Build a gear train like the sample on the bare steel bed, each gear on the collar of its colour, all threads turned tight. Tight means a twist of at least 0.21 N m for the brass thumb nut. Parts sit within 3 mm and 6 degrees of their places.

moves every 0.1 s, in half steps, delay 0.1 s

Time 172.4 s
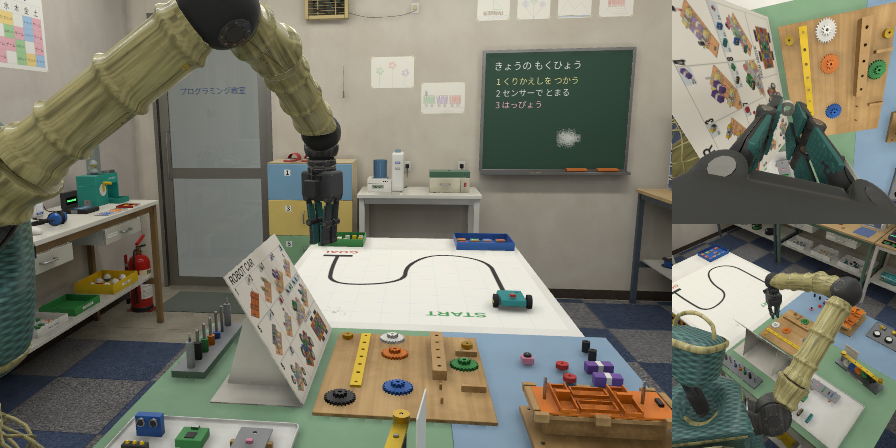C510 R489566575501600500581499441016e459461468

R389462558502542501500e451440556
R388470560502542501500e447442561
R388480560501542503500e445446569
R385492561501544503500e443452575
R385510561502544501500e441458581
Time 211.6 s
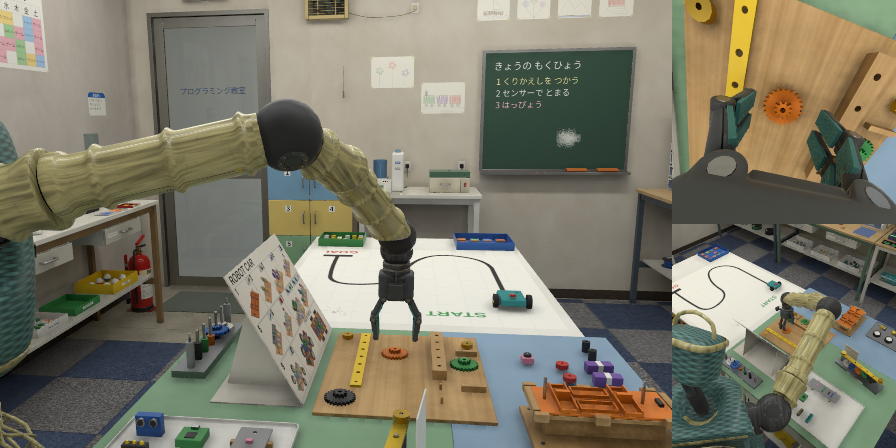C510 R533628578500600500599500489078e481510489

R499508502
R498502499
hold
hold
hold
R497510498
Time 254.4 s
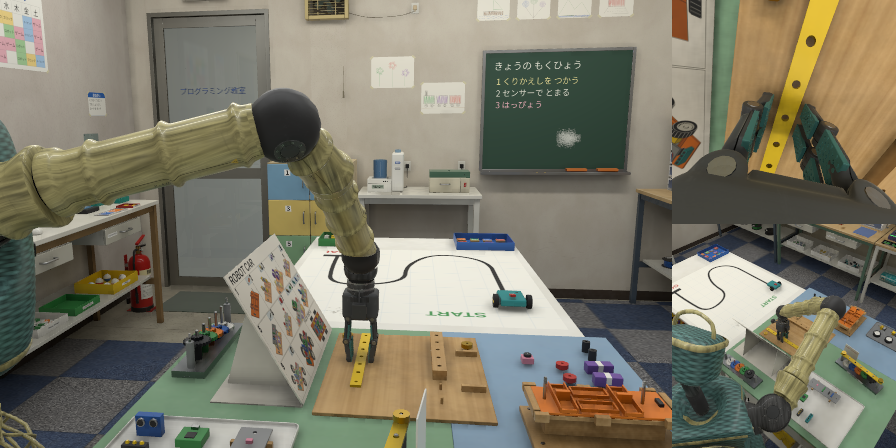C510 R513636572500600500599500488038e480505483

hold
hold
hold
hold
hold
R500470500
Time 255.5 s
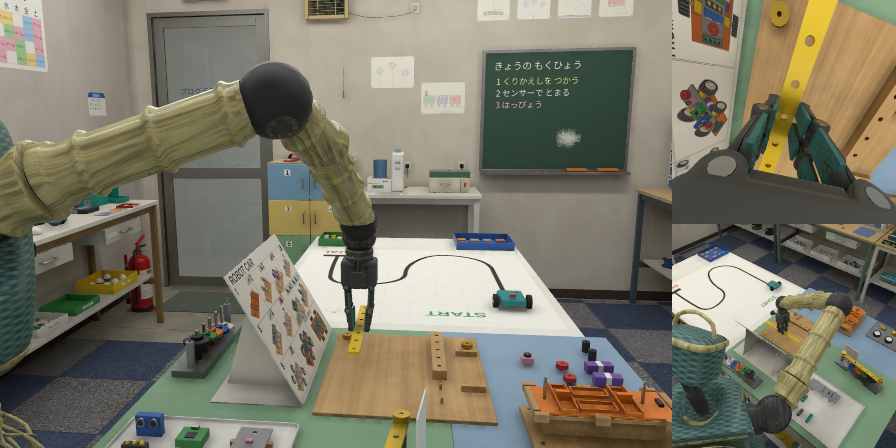C510 R512614572500600501599500488023e477495477

R456376509e473436472
R445380511e471436476
R432386515e469440482
R421392517e468442483
R411402518e468442491
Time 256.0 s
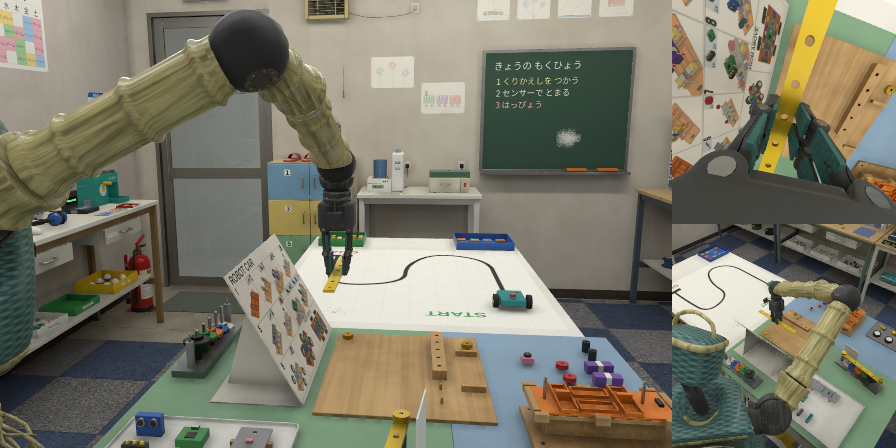C510 R497582575501600500599500488023e470478469

R403412520e467444495
R393424520e467448500
R386434520e466450504
R379448523e468452515
R375464525e470456523
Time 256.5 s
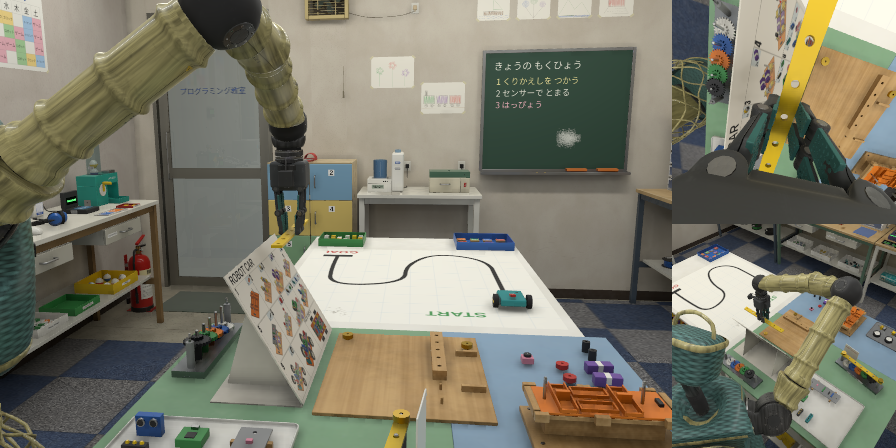C510 R470561580501600500599499488023e460463467

R371482525e472460532
R371502525e474466543
R375528522e478474555
R383554521e483482568
R401574518e491494575
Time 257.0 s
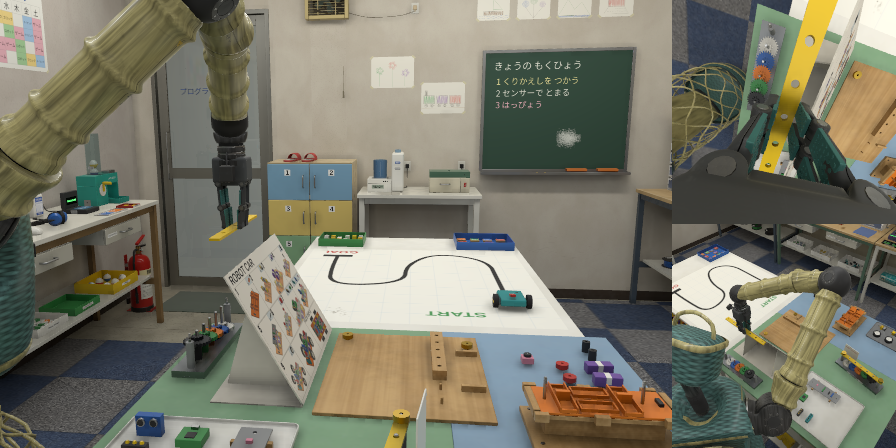C510 R434563586501600500599499488023e452451481

R418588515e497504580
R438596510e500514579
R457596507e502520576
R470592506e507524569
R479584503e506526564
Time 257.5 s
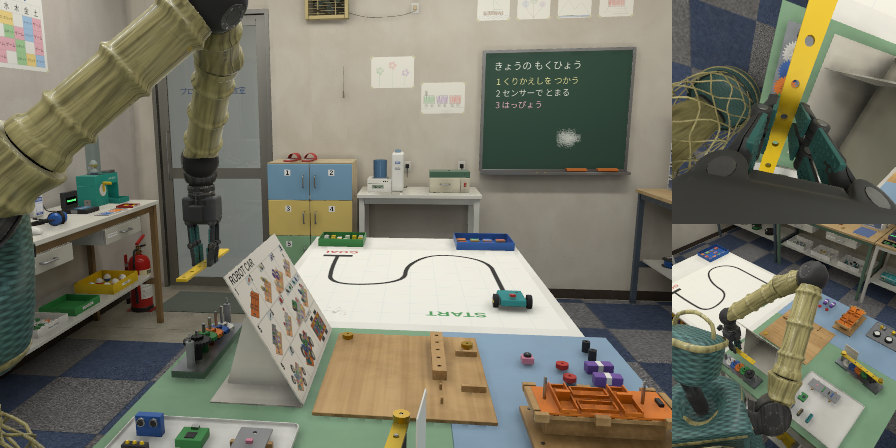C510 R419585589500600500599500488023e451453499

R486576500e505526554
R491568499e504526548
R494558501e504522541
R499550502500498500500e505520537
R500540500e503518528
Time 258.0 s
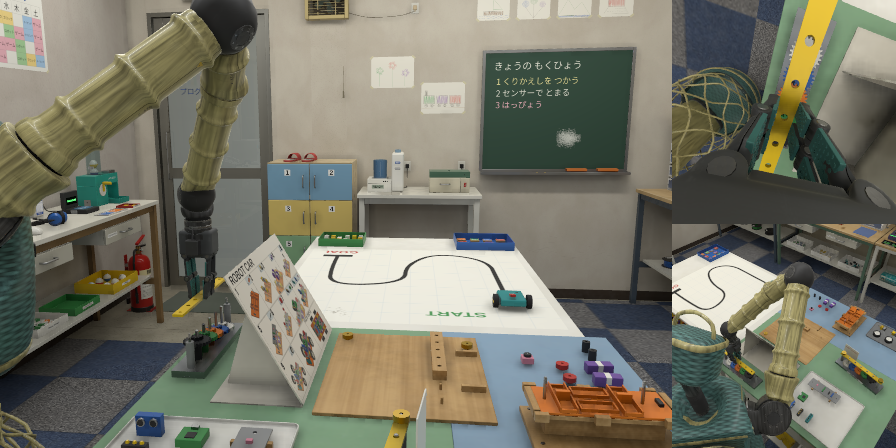C510 R417604590500600500599500488023e452460513

R498532499e502514523
R498522499e501510517
R500516500e501506510
Re499504504
hold
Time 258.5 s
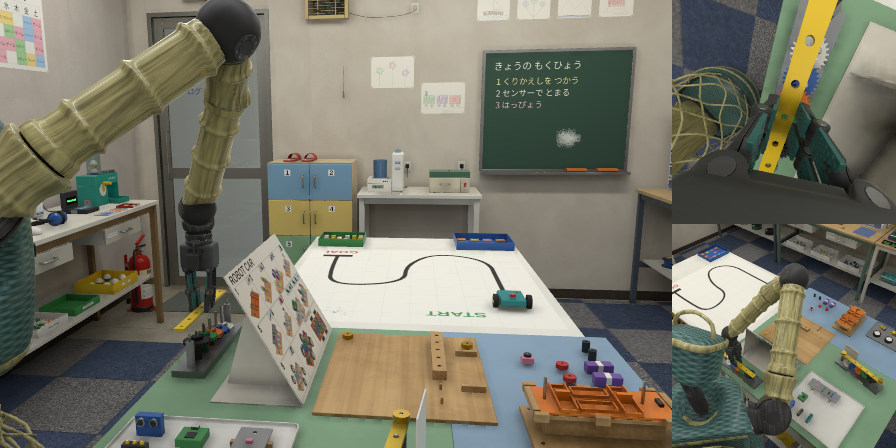C510 R417612590500600500599500489023e453464519

hold
hold
hold
R507504500
R514506497
R518506498
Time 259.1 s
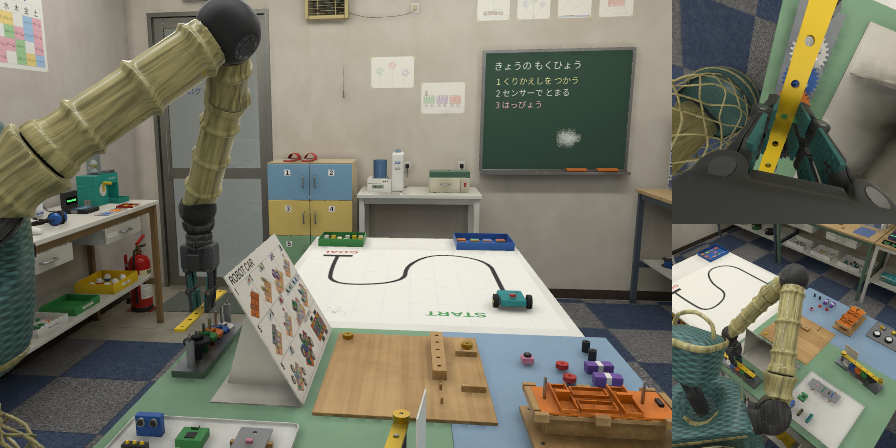C510 R417612590500600500599500489023e453464519

R518506498
R511510498
R503514499
R500510500
R500504500
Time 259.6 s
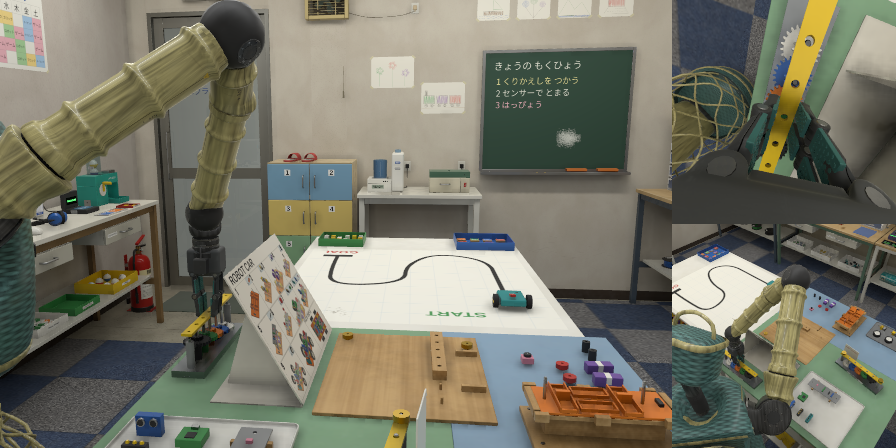C510 R421615589500600500599500489023e454466519

hold
hold
R499502502
R499506502e505506503
R500510500e504508505
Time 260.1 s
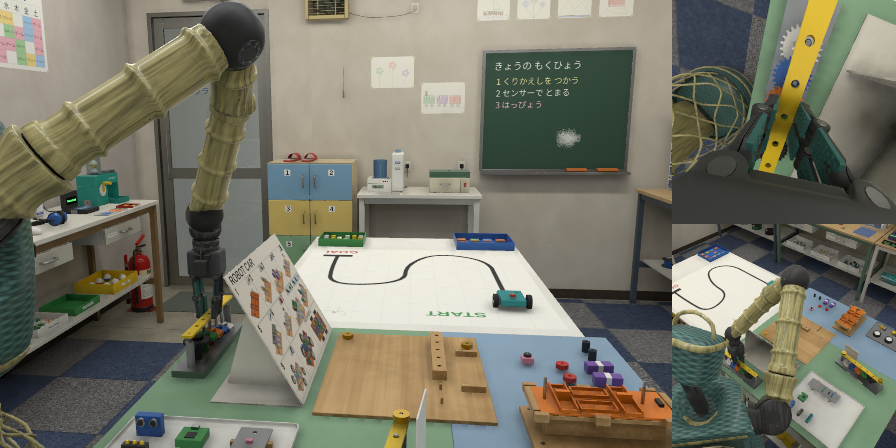C510 R421615589500600500599500489023e455466519

R498510499e501506506
R498510499e501506506
R500510500e500504507
R499508502e501504506
Re501502503
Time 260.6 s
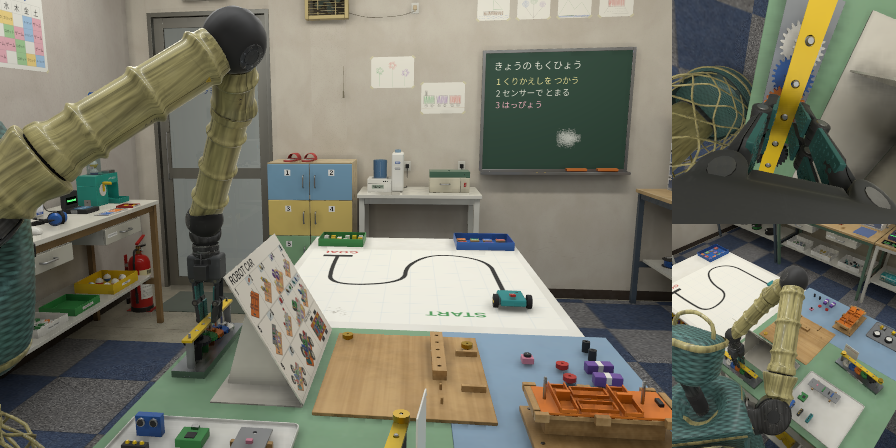C510 R421618589500600500599500489023e455468521

hold
hold
R500500500500500500512
hold
hold
hold
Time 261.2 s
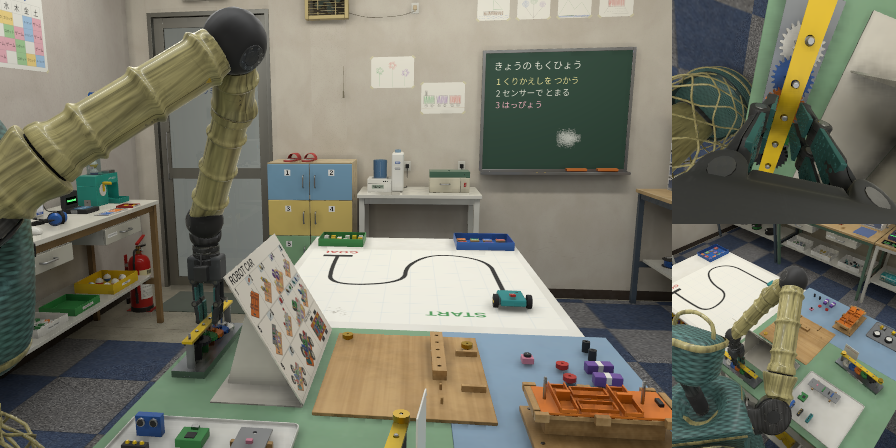C510 R421619589500600500599500489036e455468521

hold
hold
R498470499
R500436500e495468456
R502402501e494456433
R504384501e490452421
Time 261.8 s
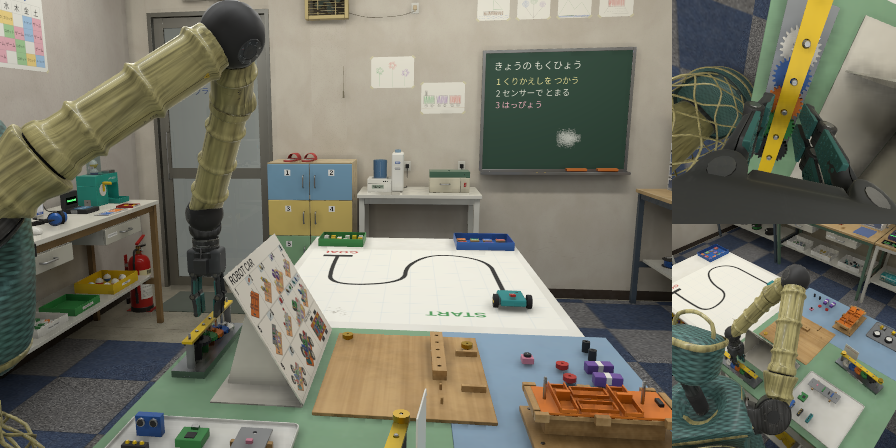C510 R421609589500600500599500489036e454462513

R511374502e490454414
R518372505500500500504e490462414
R536374507e492470418
R551380510e495480427
R570392513e502492439
